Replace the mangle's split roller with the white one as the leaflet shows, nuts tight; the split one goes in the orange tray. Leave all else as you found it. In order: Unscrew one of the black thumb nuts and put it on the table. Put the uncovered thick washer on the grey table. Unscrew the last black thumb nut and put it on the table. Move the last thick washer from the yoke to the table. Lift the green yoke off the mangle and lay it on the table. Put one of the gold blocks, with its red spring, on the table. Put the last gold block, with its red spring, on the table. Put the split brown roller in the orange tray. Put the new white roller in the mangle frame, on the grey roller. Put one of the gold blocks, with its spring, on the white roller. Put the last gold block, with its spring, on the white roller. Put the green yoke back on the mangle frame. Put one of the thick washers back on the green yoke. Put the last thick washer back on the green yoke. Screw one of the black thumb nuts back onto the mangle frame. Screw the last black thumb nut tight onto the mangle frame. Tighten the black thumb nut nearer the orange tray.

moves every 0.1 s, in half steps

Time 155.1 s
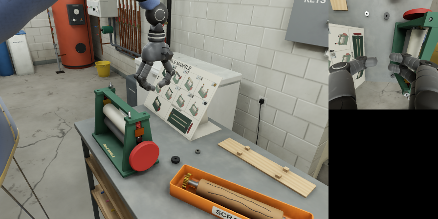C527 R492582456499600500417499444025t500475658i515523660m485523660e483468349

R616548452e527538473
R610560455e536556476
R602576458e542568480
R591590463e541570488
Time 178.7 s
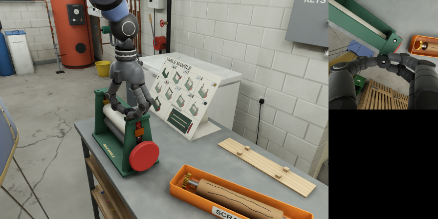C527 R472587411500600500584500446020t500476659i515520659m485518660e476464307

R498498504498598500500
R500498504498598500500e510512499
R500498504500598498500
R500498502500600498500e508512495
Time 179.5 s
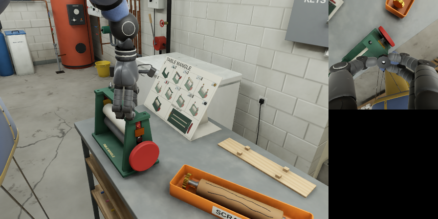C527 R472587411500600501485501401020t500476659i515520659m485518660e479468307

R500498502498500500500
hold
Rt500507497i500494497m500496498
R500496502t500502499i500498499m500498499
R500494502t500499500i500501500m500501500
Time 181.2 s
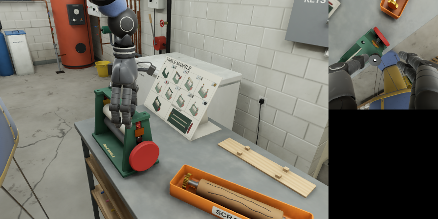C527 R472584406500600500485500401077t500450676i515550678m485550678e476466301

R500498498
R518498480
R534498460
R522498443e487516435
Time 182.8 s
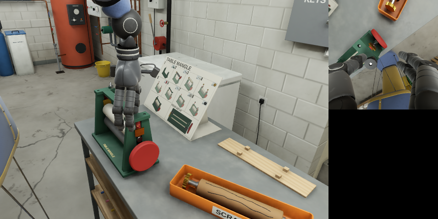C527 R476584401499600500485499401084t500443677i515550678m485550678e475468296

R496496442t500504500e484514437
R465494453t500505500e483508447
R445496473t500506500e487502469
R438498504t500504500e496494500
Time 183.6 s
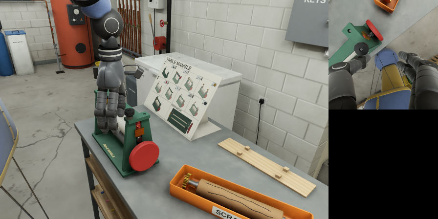C527 R465584400500600500485500401072t500455676i515550678m485550678e473466296

R552500533t500492500e516510518
R564500500t500494500e507516485
R555500470e500518458
R527498447t500502500e488516441
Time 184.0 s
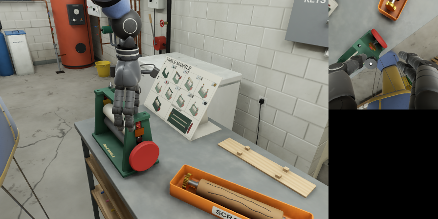C527 R476584401499600500486500401084t500443676i515550678m485550678e475468296

R498494440t500505500e481512436
R465496453t500505500e483508447
R445498473t500506500e487502469
R438498504e496494500
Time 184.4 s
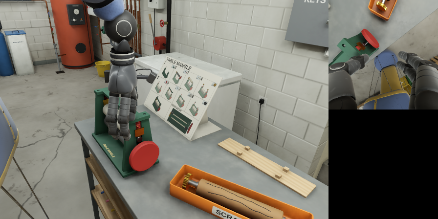C527 R473584392500600500484500401077t500450676i515550678m485550678e471469286

R445498532e507488529
R469498555e517488551
R498500562t500497501e522494554
R531500551t500495501e520504540
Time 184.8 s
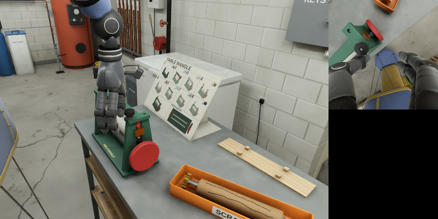C527 R465584400500600500485500401073t500454676i515550678m485550678e473465296

R553500531t500493501e516510517
R564500500t500496500e507516485
R555500470e498518460
R527498447t500503500e488516441
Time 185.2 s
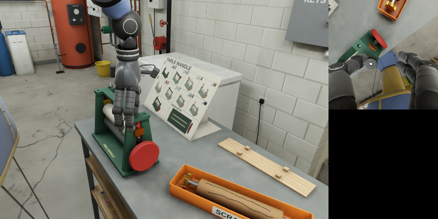C527 R476585401499600500486500401083t500444677i515550678m485550678e474468296

R496494440t500505500e483514435
R465496453e483508447
R445498473t500505500e487502469
R438498504e496494500
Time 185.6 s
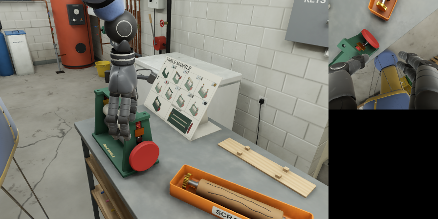C527 R473584392500600500484500401077t500450677i515550678m485550678e471469286

R445498532e507488529
R471500553e517490551
R498500562t500497500e522494556
R532500557t500494500e521502546
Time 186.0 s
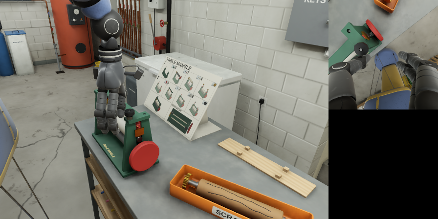C527 R465584400500600500485500401072t500455677i515550678m485550678e473465296

R551498547t500493500e517506532
R545498526t500495500
hold
R498498500t500501500
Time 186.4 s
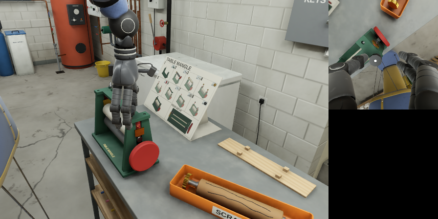C527 R473585406499600499485499401080t500447677i515550678m485550678e475466302

hold
hold
hold
hold
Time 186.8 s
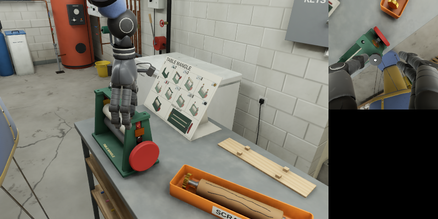C527 R472584406500600500485500401079t500449677i515550678m485550678e475466302

R498498502
hold
hold
R518498480
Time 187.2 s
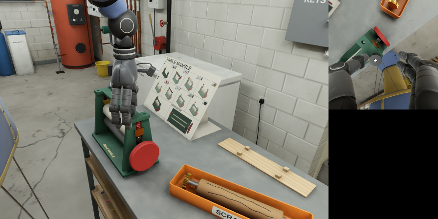C527 R472585406500600500485500401079t500449677i515550678m485550678e475466302

R536498458
R524498439e487518431
R496498438e481512434
R463498451t500503500e481506448
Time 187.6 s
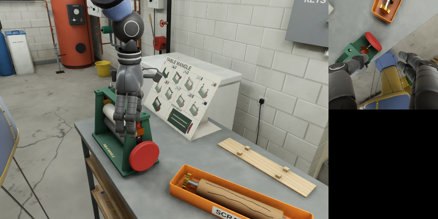C527 R476585393500600500485500401079t500448677i515550678m485550678e473469290

R443498474e487502469
R438496506e496494502
R445498534e507488531
R469500555e515488553
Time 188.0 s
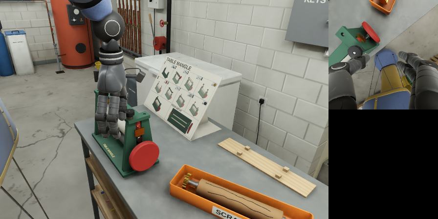C527 R465585395501600500485500401074t500454676i515550678m485550678e471467290

R496500565t500495500e520492558
R530500561e523502552
R551498549t500491500e520506534
R545500526t500494500e511508513
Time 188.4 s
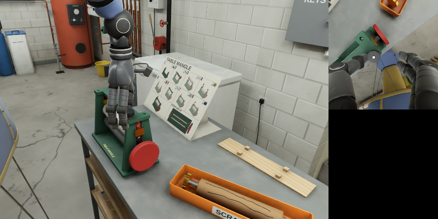C527 R472585406500600499486499401080t500448676i515550678m485550678e475465301

Re504506500
R496496502t500501500
hold
Rt500503500
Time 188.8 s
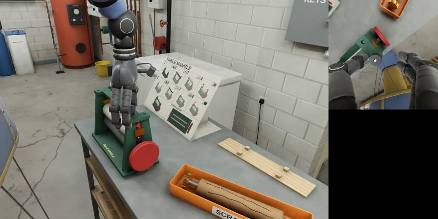C527 R472585406500600500485500401080t500448676i515550678m485550678e475466302

hold
R499500508500478500500t500508494i500492492m500492492
R500504518500440500500t500512489i500488487m500488487
R499508526500410500500t500512485i500487483m500487483e506496523
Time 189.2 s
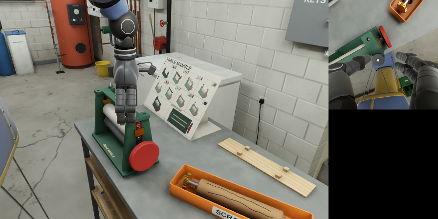C527 R473586408500600500513500401058t500458669i515539669m485539668e476466304

R499514526502400500500t500512488i500489489m500488489e504496524
R498516518502400500500t500508492i500489494m500489494e504498516
R497514508502400500500i500490499m500490499e503502508
R496508502500412500500t500503499i500487500m500488500e502502504
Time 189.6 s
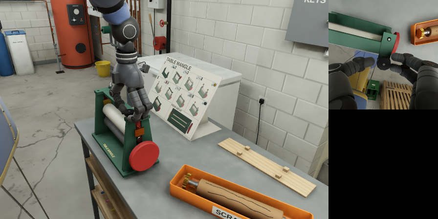C527 R473589411500600500575500434035t500469658i515526660m485526660e476464309

R498502500500450500500t500503500i500489500m500489500e502502496
Rt500506501i500494500m500495500
R496496502502506500500t500512500i500500499m500500499
R494498503500524500500t500501499i500498498m500498498
